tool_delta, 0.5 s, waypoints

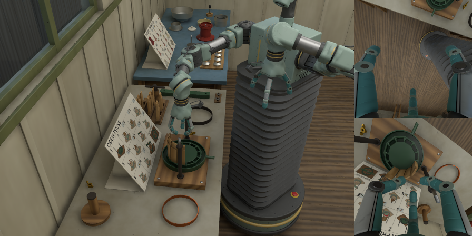R -3 945 1182, -1 100 3, -16 3 -99, 35, tips 0 -27 146, 21 13 147, -21 13 146. L 334 714 1109, 0 100 0, -62 0 79, 142, tips 0 82 147, 71 -41 147, -71 -41 147. Base. Camera 1926, -1 60 80, 100 2 0

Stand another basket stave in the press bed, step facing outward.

R452409469499500467501t500500500i500501500m499500500 L500500500500500500500 B500500500
